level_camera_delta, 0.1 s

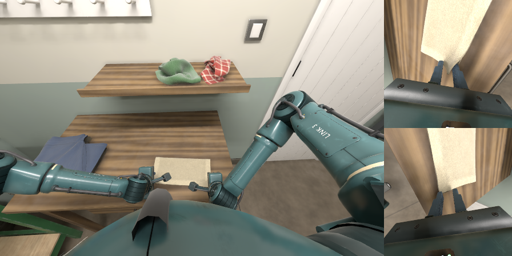R 81 601 257, -4 83 56, -4 -56 83, 24. L -174 605 282, -2 83 56, 4 56 -83, 24. Base. Head -12 46. Camera 1404, 0 72 70, 100 0 0

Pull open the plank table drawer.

R501499497 L500498497 B500500500
